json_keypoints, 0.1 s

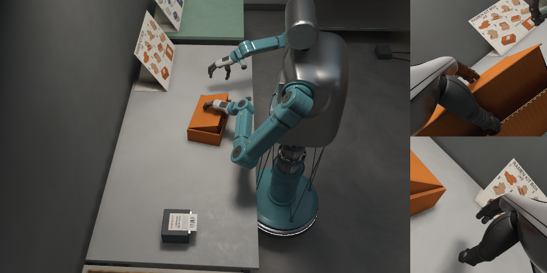R 449 -250 123, 17 3 -98, 97 17 18, 71, tips 15 4 125, 21 90 125, 4 90 125. L 413 -4 100, 32 -26 -91, -93 12 -36, 88, tips 15 2 125, 21 -99 126, 4 -102 125. Base. Camera 130 1323 1485, 16 -63 -76, -97 -23 -2
{"right": {"points": [428.5, -253.5, 241.3, 405.1, -257.4, 115.2, 493.4, -242.0, 131.2], "thumb": [15.0, 4.0, 124.7], "index": [21.0, 90.2, 125.4], "middle": [4.0, 89.9, 125.2]}, "left": {"points": [375.3, 27.3, 209.9, 363.6, 2.8, 81.2, 463.4, -10.2, 119.7], "thumb": [15.1, 2.0, 125.4], "index": [21.3, -99.5, 126.0], "middle": [4.0, -102.0, 124.8]}, "base": [0.0, 0.0, 0.000]}

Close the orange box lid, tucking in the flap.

{"right": {"points": [428.9, -253.8, 241.0, 405.4, -257.6, 114.8, 494.0, -242.2, 130.9], "thumb": [15.5, 4.5, 124.7], "index": [20.8, 89.4, 125.7], "middle": [4.0, 89.3, 125.2]}, "left": {"points": [388.3, 17.3, 216.5, 366.9, 3.4, 90.4, 456.0, -10.9, 110.8], "thumb": [15.9, -0.3, 125.9], "index": [21.1, -95.9, 126.1], "middle": [4.0, -97.2, 125.7]}, "base": [0.1, -0.2, 0.000]}
